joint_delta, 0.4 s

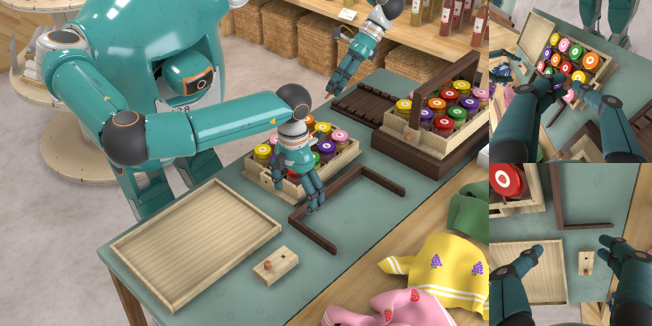R joints 95 35 -75 86 88 -86 73, 488 -24 914, 1 0 -100, 100 -5 1, 84, tips 0 -51 145, 12 50 147, -12 50 146. L joints 37 97 -36 110 -39 68 127, 345 288 965, -13 -70 -70, -49 66 -57, 5, tips 0 9 145, 12 -14 147, -12 -11 146. Torso joints 468. Base. Camera 1041 -626 1711, -58 49 -65, 70 71 -8

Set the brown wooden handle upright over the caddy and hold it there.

R500500500500500500500501t500500500i500500500m500500500 L500500500500500500500495t500496498i500505498m500502499 B508564501
